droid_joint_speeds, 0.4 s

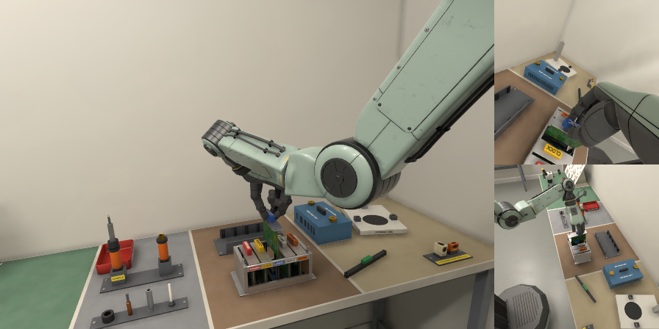R joints -19 28 70 -39 -109 108, 643 47 999, 9 -4 -100, -13 -99 3, 8, tips 19 40 149, 31 66 151, 9 68 150, -13 52 67. Torso joints 832. Base. Camera -46 387 1340, 90 -36 -26, -39 -92 -5

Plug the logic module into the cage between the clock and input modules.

[0.01, 0.01, -0.05, 0.04, -0.02, 0.12, 1.00, 0.003, 0.001, 0.000, 0.000, 0.000, 0.000, -0.001, -0.003, -0.002, 0.000, 0.000, 0.000, 0.000, 0.000, 0.000, 0.000]
